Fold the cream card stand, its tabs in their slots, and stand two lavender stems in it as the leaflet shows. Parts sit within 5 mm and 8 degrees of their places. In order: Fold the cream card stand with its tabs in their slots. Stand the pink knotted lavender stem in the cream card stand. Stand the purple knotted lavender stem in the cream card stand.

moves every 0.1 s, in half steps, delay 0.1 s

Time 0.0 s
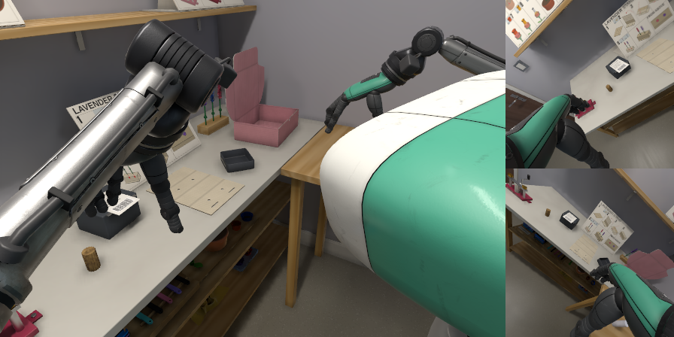C530 R559572417500600501411500546096t515488623i521606624m504606625r487607622l472604602e645558365 L465565333499600500589501455096t515512623i521394624m504394625r487393622l472396602e468543242

hold
B501497500
B505491500
B511482500
L500502508 B516472500
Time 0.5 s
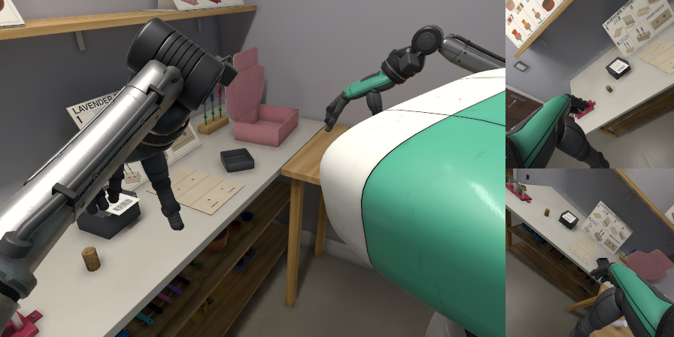C530 R559572419500600501411499546096t515488623i521606624m504606625r487607622l472604602e645558367 L465564335499600501589501455096t515512623i521394624m504394625r487393622l472396602e468543244

B520463500
B524456499
B528451499
B530447500
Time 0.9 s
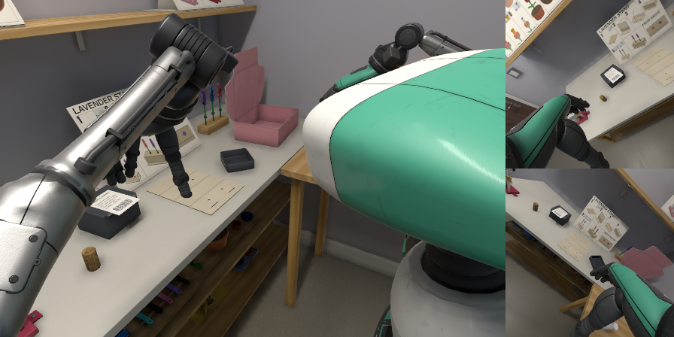C530 R558572440500600501411500546096t515488623i521606624m504606625r487607622l472604602e644558385 L464565356499600500589501454096t515512623i521394624m504394625r487393622l472396602e468543262

B532443500
B533441499
R502500502 B533442499
B531444499
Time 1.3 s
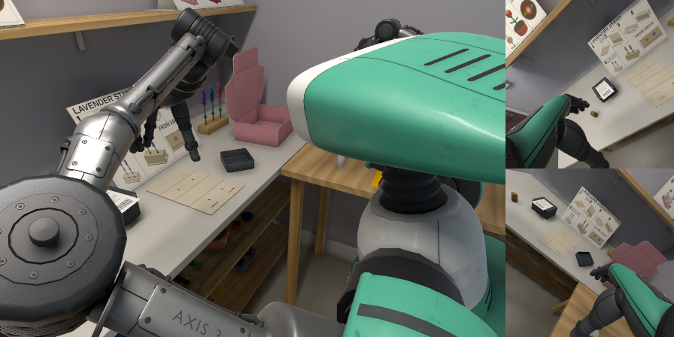C530 R557573468500600501411500546096t515488623i521606624m504606625r487607622l472604602e643558412 L463565385500600500589500454096t515512623i521394624m504394625r487393622l472396602e466543290

B529447500
B527453500
B523459499
B519466499
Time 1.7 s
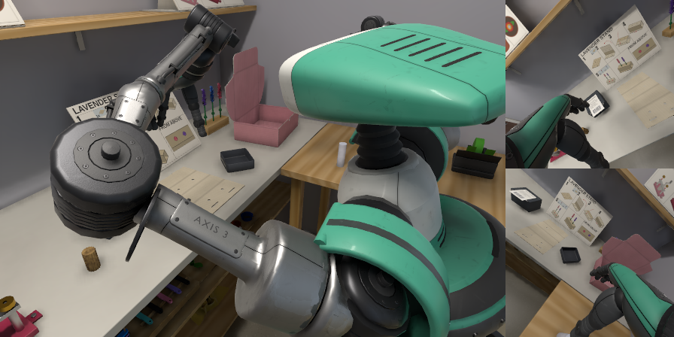C530 R556573494500600500411500546096t515488623i521606624m504606625r487607622l472604602e642558439 L462565410499600500589500454096t515512623i521394624m504394625r487393622l472396602e465543316

B514475500
B509484500
hold
hold
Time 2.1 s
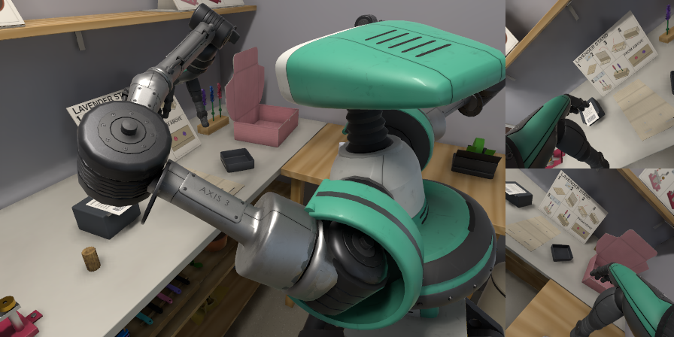C530 R556573505500600500411500546096t515488623i521606624m504606625r487607622l472604602e642558452 L462565422499600500589500454096t515512623i521394624m504394625r487393622l472396602e465543330

hold
hold
hold
hold
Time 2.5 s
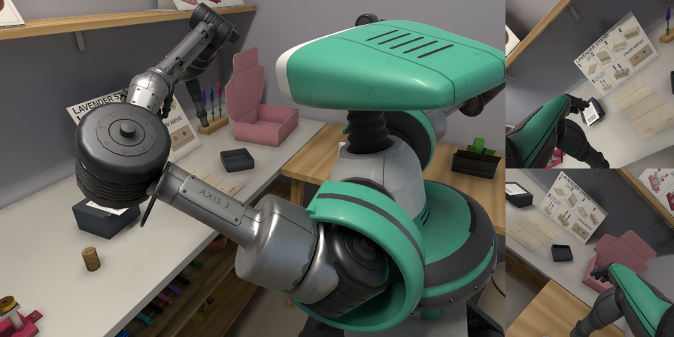C530 R556572504500600501411500546096t515488623i521606624m504606625r487607622l472604602e642558452 L462565421499600500589501454096t515512623i521394624m504394625r487393622l472396602e465543330

Lt517491502i501493497m500497500
Lt548461497i502480490m500484497r499492498l499498499
Lt559431479i504471482m500471491r498479491l496494496
Lt536413459i505470476m500463482r497474486l492488490
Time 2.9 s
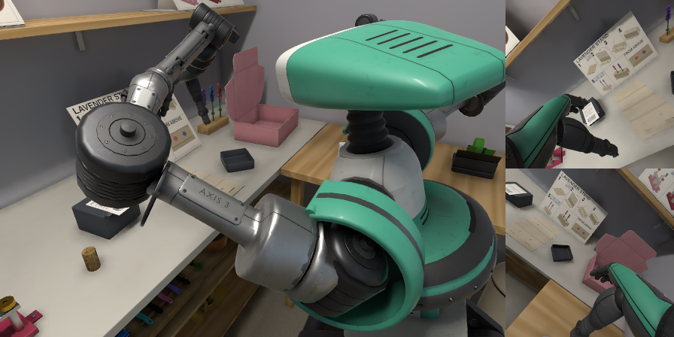C530 R556572504500600501411500546096t515488623i521606624m504606625r487607622l472604602e642558452 L462565421499600500589500454093t551490624i522382619m504383624r487388620l471394602e465543330

Lt497423456m500471481r496474481l491486488
Lt480453472l492487487
Lt484480489i501497496r499494495l496495495
Lt491495499i501502502m501507506r500502502l498498497
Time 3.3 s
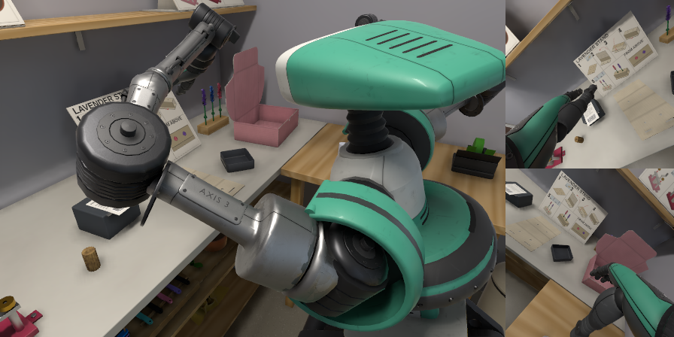C530 R556572504500600501411500546096t515488623i521606624m504606625r487607622l472604602e642558452 L462565421499600500589500454033t564402577i526360601m504348604r483358601l461379589e465543330

Lt493505509i502508508m501548523r501524516l500509507
Lt488513514i502517513m501596505r504577513l506545516
Lt481519515i502523514m501598456r507598474l515576493
Lt480515509m501557439r506570440l516568457
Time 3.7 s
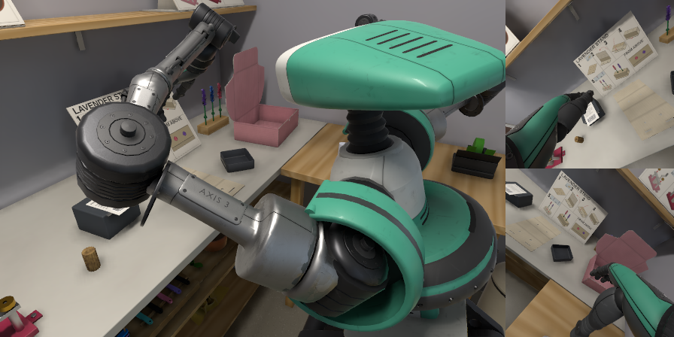C530 R556572504500600501411500546096t515488623i521606624m504606625r487607622l472604602e642558452 L462565421500600500589500454000t551408589i528376615m505427621r486416620l463412606e465543330

Lt485509503l517530451
Lt494503499i500502500m500500487l504504472
Lt499503500i500499499m500500496l499500491
Lt500502501r500500498
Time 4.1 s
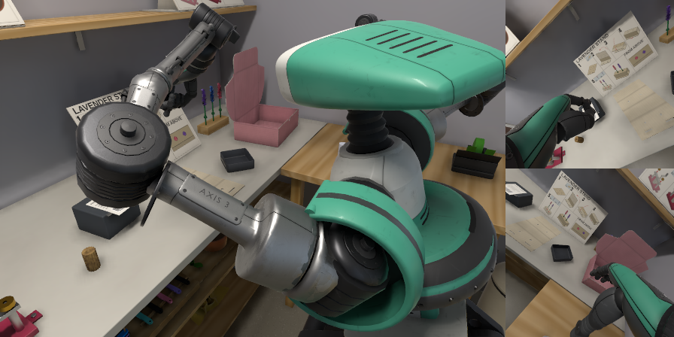C530 R556572504500600501411500546096t515488623i521606624m504606625r487607622l472604602e642558452 L462565421499600500589501454000t533420594i529393624m506460565r490463560l478463556e465543330

Ri499500500m500493500r500499500 Li500497498
Ri497500500m500467494r500480501l501492504 Lt499501500
Ri495500500m501445473r501448487l503463506
Ri495500500m502450457r502438457l507439486
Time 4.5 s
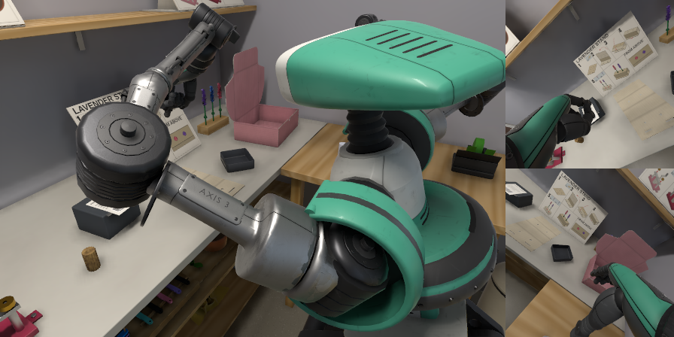C530 R556572504500600501411500546091t515488623i519606624m504582622r487593623l472598605e642558452 L462565421499600500589500454000t532422595i528394624m506460564r490463559l478463555e465543330

Rm502474462r502460447l506448460
Rl504475456
Rm500498493r501499488l500497472
Rm500499494r500500498l500500492
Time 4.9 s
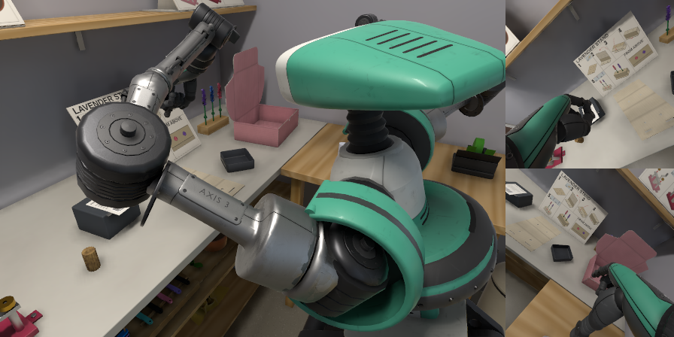C530 R556572504500600501411500546072t515488623i515605624m506544579r490540569l479538566e642558452 L462565421499600500589500454000t532422594i528394624m506460564r490463559l478463555e465543330

Ri500498501r500500497l500501496
R494502498t500506502i500488502 L500502500500502500500
R486506494t500511501i500483499 L500508500500506500500
R486506494t500511501e496508514 L498510500500506500500
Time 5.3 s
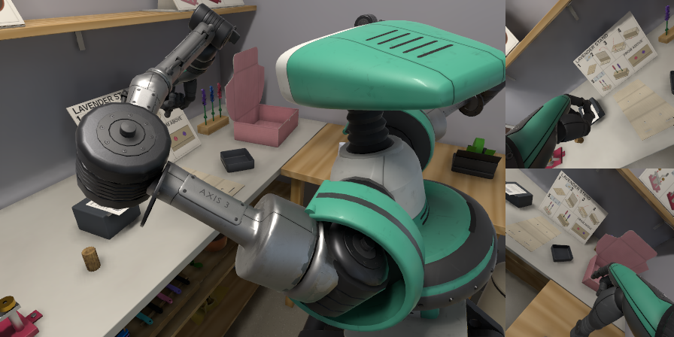C530 R556573504500600501411500546068t515489623i515601625m506543574r490540567l478539560e642558452 L462565421499600500589500454000t532422594i528394624m506460564r490463559l478463555e465543330

Rt500510500i500497500e496528524
Rt500505499i500500499e494540532
R500502500t500504499e492544532
R496502498500500498500t500504496i500497495e488540534 L500500500
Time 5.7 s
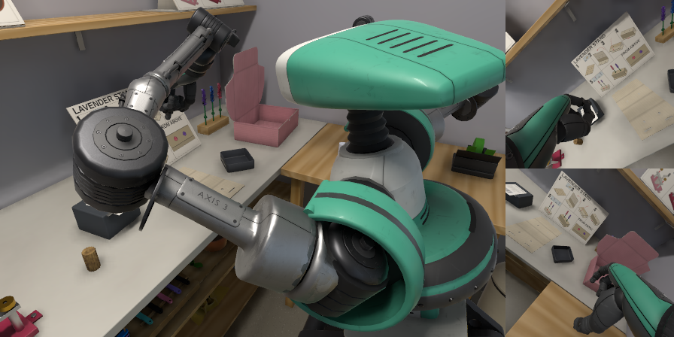C530 R554573504500600501411499546048t515503624i515589624m506543574r490540566l478539560e641563456 L461566421499600500587500451000t532422594i528394624m506460564r490463559l478463555e464544329

R478510492t500507490i500492487e484522530 L498514500502508500500
R456518486498500498500t501511484i501490486 L496528500502518500500
R436528478498500496500t499505491i500497492 L494544500502528502500
R420534472498500496500t500504493i501498496 L492554502502532502500
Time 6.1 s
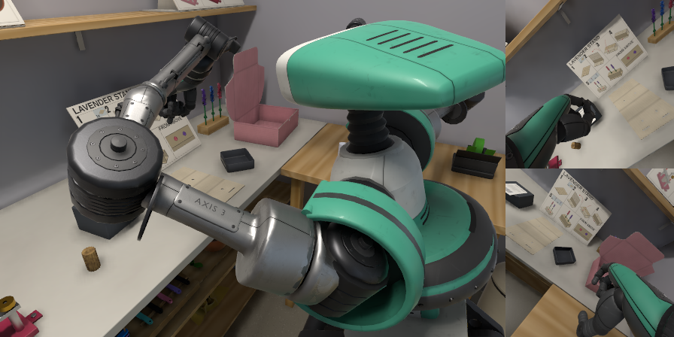C530 R547576502501600500411501547032t516514611i516578610m506543574r490540566l478539560e638568463 L461571421499600501583501444000t532422594i528394624m506460564r490463559l478463555e463547327

R410538470498500496500t499503499i500497499r500500499l501500499 L492560504504536500500
R406538470498502496500t500500498i500499498r500501500l501500500 L490562504504538500500
R404538468496502496500t500503499i500497499 L490562502504538500500e488542470
R402536466496500496500t501501498i500501500 L492562502504536502500
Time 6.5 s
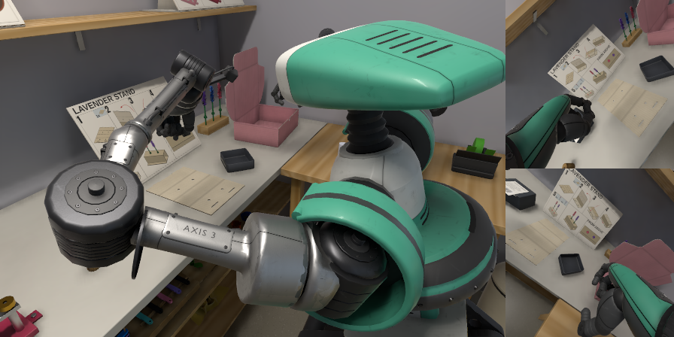C530 R528584495505600498412505547029t515516608i516577607m506543574r490540566l479539559e627566475 L459584422499600503564503423000t532422594i528394624m506460564r490463559l478463555e458557321

R402534468498500496500 L492562502504536502500
R402536468498500496500 L490564504504538500500
R402536468498502496500e374568544 L490562504504538500500
R402534466500502496500e376552526 L490562502502536500500
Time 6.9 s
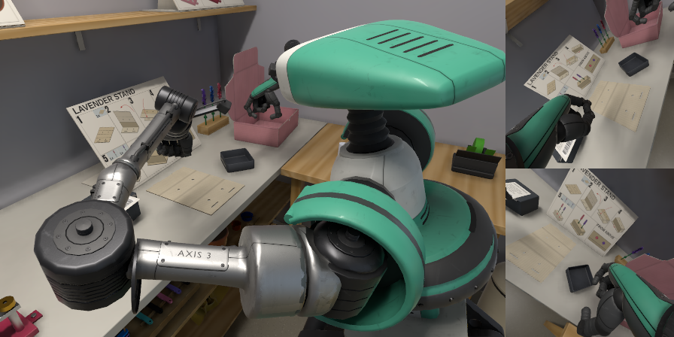C530 R506592489508600495412509547028t516517607i516577608m506543574r490541566l479539560e603578490 L457598423499600506540506408000t532422594i528394624m506460564r490463559l478463555e456566315

R402532466500500496500e380540512 L490562502502536500500
R404534466498500496500 L492560502504538502500
R404536468498500496500 L492562502504538502500
R402536468498500496500 L492562502504538500500
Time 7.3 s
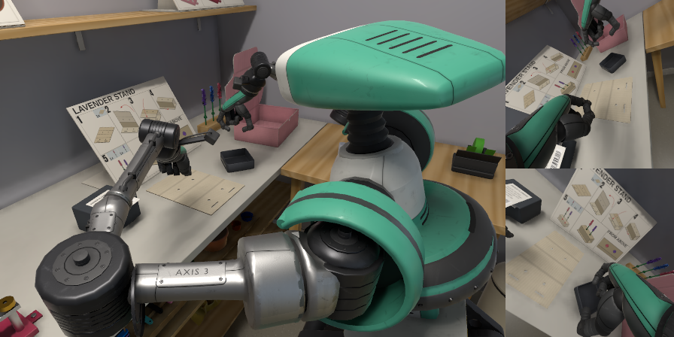C530 R485599482512599493413513548028t516517607i516578608m506543574r490541566l479539560e576588494 L455611424500600507513507401000t532422594i528394624m506460564r490463559l478463555e456576313

R402536470 L490560504504536500500e500534502
R404536470498502498500 L492558504504534502500
R406536470498502496500 L494550502504530502500
R408542470 L494540500502524500500
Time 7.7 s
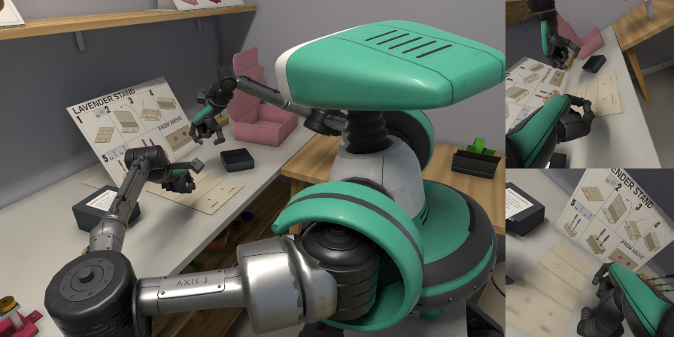C530 R463607475515598491414518549028t516517607i516578608m506543574r490541566l479539560e554592489 L453624425502600509486510401000t532422594i528394624m506460564r490463559l478463555e456584313

R412548472500500498500 L496526502502518500500
R418556476498500498500 L498518502500512500500
R424560478 L500510500
R432564480500502500500
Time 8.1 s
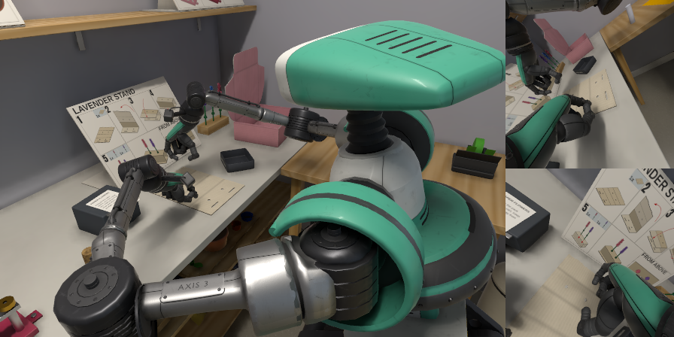C530 R444618469519598490415521548028t516517607i516578608m506543574r490541566l479539560e537594480 L452630425503599510474510404000t532422594i528394624m506460564r490463559l478463555e456589315

R446560484500502500500
R458550488498500500500
R472536494 L500498500
R482526498
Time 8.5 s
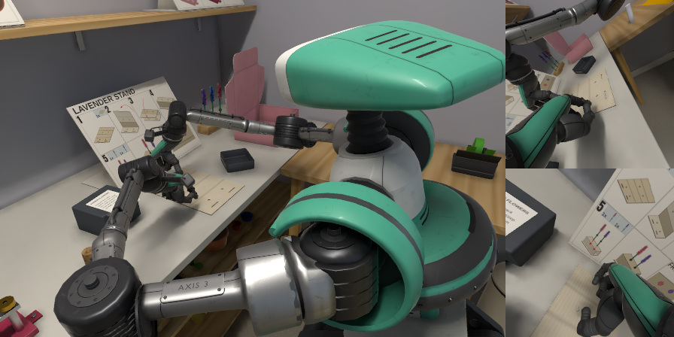C530 R433629465520597488416523548028t516517607i516578608m506543574r490541566l479539560e528596471 L452630425503599510474510404000t532422594i528394624m506460564r490463559l478463555e456589315

R492514500
R498504500
hold
hold
L502510500506500500500
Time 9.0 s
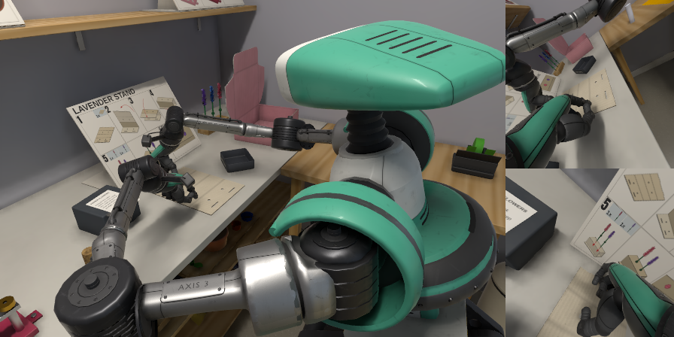C530 R431632465519597489415523548028t516517607i516578608m506543574r490541566l479539560e526597469 L452630425503599510475510404000t532422594i528394624m506460564r490463559l478463555e456589315

L502524502510500498500
L504538502514500496500
L504544502518500496500
L504542502514502498500e508526486
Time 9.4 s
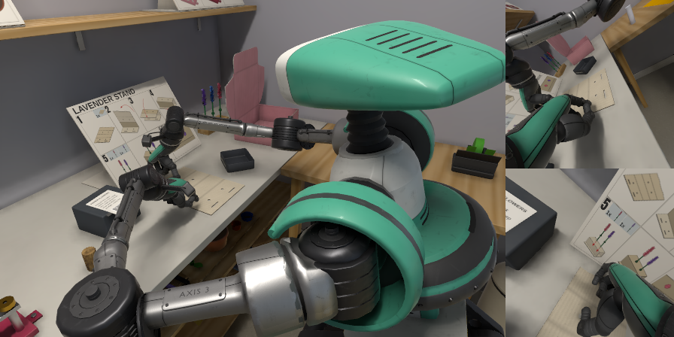C530 R431632465519597488415522548028t516517607i516578608m506543574r490541566l479539560e526597469 L453635426505599516475517405000t532422594i528394624m506460564r490463559l478463555e457593313

L502532500508500498500
L504522500
L508520496500500500500i501497498
L522518490i501497498
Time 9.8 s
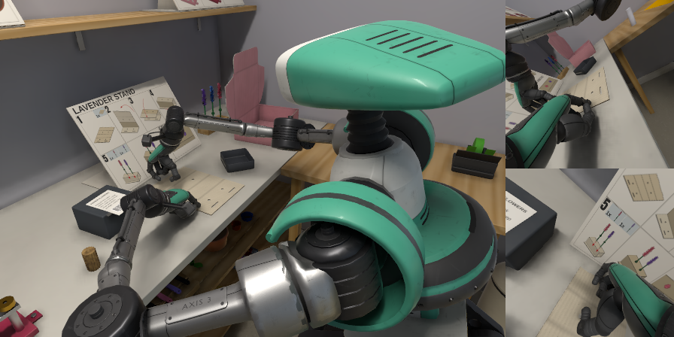C530 R431632465519597489415522548028t516517607i516578608m506543574r490541566l479539560e526597469 L453641426506597524475525406000t532422594i528392623m506460564r490463559l478463555e458597311

L536514484i502498498
L544510480i503500498
L544506480i503501498
L526496488i503504498
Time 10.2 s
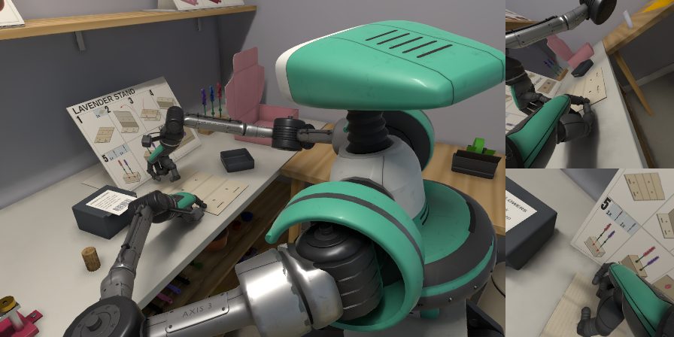C530 R431632465519597488415522548028t516517607i516578608m506543574r490541566l479539560e526597469 L458642424506597525476526407000t532422594i527387621m506460564r490463559l478463555e459598307

L508484494494502502500i502503499
L496470496488502504500i500506500
L494458496482500504500i499502502
L494462496482500504500e488462518
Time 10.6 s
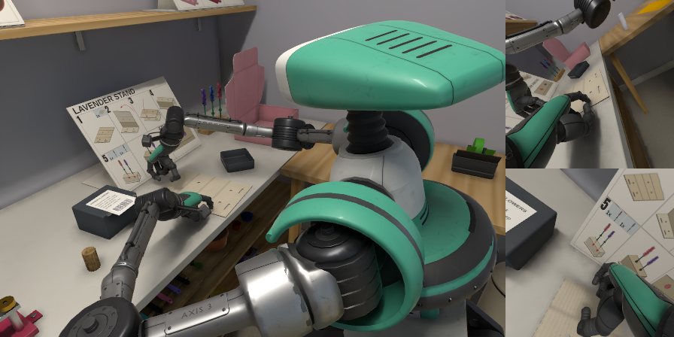C530 R431632465519597488415522548028t516517607i516578608m506543574r490541566l479539560e526597469 L462639421505598521474521406000t532422594i530390619m506460564r490463559l478463555e459595306

L496470494486500504500i499501502
L498484496492500502500i499501501
Li500499501
L502500500498500500500
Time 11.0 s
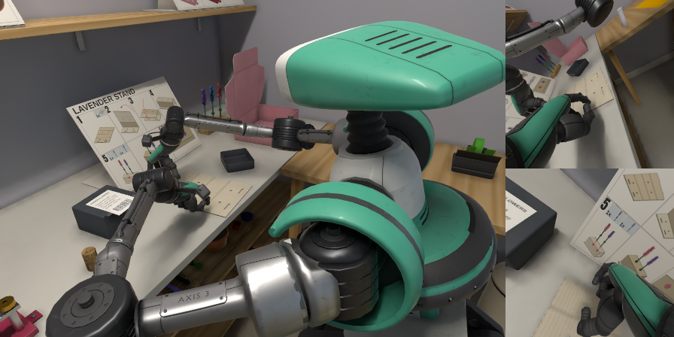C530 R431632465519597488415522548028t516517607i516578608m506543574r490541566l479539560e526597469 L461633420503599511474511404000t532422594i529392621m506460564r490463559l478463555e457589309

Li500499500
L500498500
R500502498 L500500500
R494514492500494500500 L508510502500492500500
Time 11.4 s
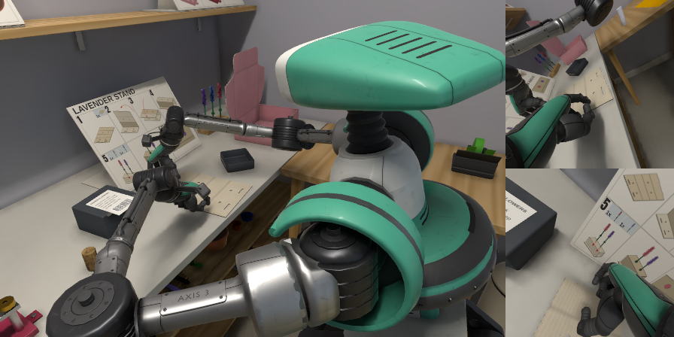C530 R431632465519597488415522548028t516517607i516578608m506543574r490541566l479539560e526597469 L461633420503599510474510404000t532422594i529390621m506460564r490463559l478463555e457589309

R490526488500486500500 L514520504500486500500
R492530488500486500500 L510524500502488500500
R496528492500492500500 L506524496502492500500
R504520492 L502524494500496500500
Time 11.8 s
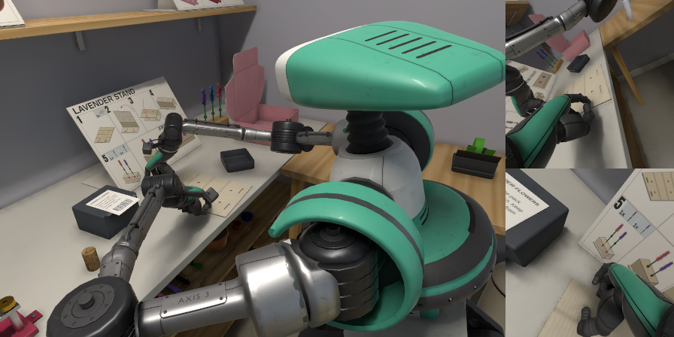C530 R429637464520597490412523542028t516517607i516578608m506543574r490541566l479539560e525599468 L462637421502599510481511402000t532422594i529390621m506460564r490463559l478463555e457590308

R510512492 L500522494
R514512494 L498518494
R514512496 L500520496
Ri500499501 L500518498i499504502
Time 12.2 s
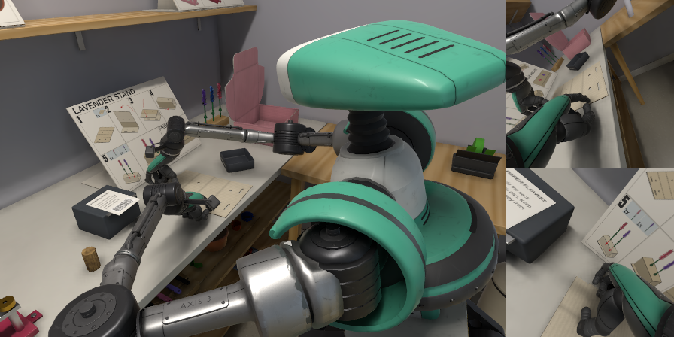C530 R431638462519598491411521541029t516517607i516578607m506543574r490541566l479539560e527600468 L463640419502599512483512402000t532422594i529386620m506460564r490463559l478463555e458592307

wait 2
Ri500498502 Li499507503
Li499508503
L500516500i499509503
L500518498i500510504
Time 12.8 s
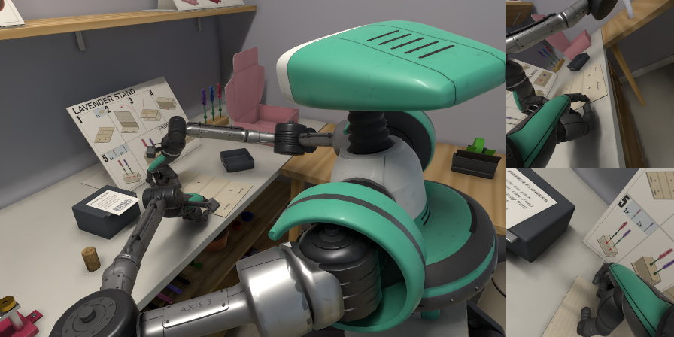C530 R431638462519598491411521541029t516517607i516578607m506543574r490541566l479539560e527601469 L463641419502599514483514402000t532422594i529385619m506460564r490463559l478463555e458593306

L500518498i500509504
Li499512505
Li499511504
Li499512505
Li499513505
R504510500 L498520498i499514505
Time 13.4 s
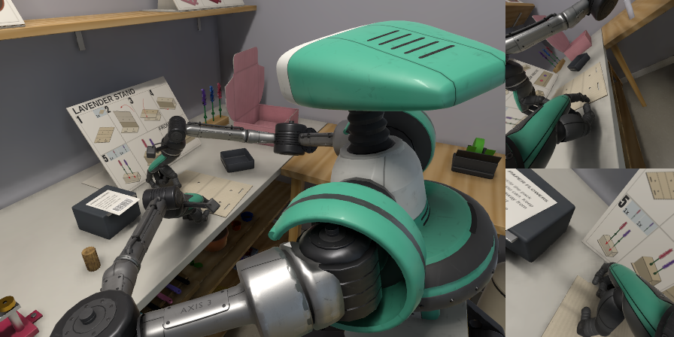C530 R431638462519598491411521541028t516517607i516578607m506543574r490541566l479539560e527601469 L463641419503599515483515403000t532422594i529386620m506460564r490463559l478463555e458593305

R504508500i500498502 L498522498i499514505
R504504500 Li499515505
R504500500 L500524496i499516505
R504496502 Li498516505
R504488502 Li498517505
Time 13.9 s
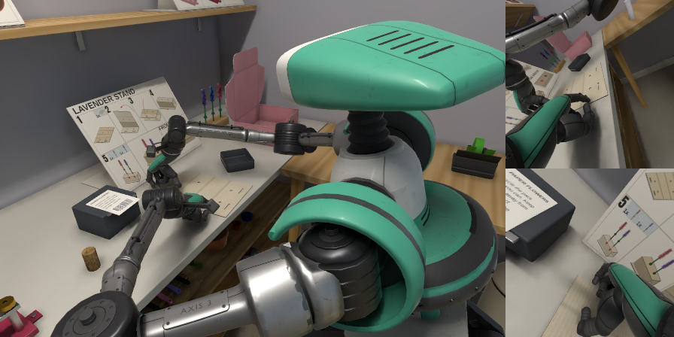C530 R432637462519598491411521541029t516517607i516579609m506543574r490541566l479539560e527600469 L463641420503599515483516403000t532422594i530386620m506460564r490463559l478463555e458593305

R504478500i501496499 Li497518505
R504470498i501495498 Li497519506
R506468496
R508468496i501494497
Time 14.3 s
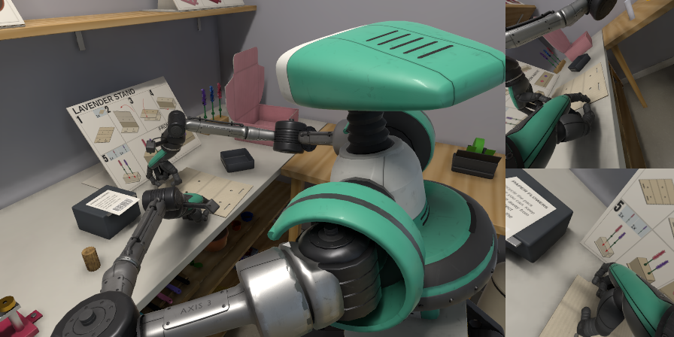C530 R432633462520598490412522541030t516517607i516580609m506543574r490541566l479539560e527599470 L463641420503599516483516403000t532422594i530387620m506460564r490463559l478463555e458593305

R508474496 Li497520506
R506480496i501493497
R504490498i501492498 Li496521506
hold
